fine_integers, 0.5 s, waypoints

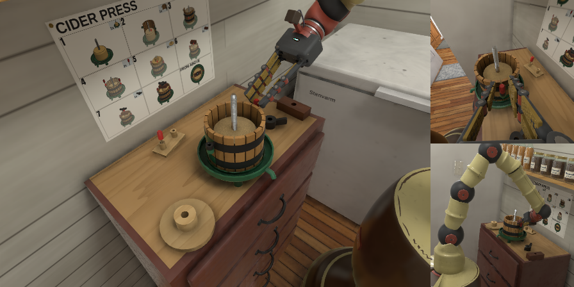R 528 -73 156, 42 73 -54, 86 -51 -2, 30. Camera 405 435 493, 33 -65 -69, -92 -39 -7
52786,-7313,15567,-20921,-11801,-11235,2957

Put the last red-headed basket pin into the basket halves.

56625,-7248,20071,-23506,-9910,-11606,3556
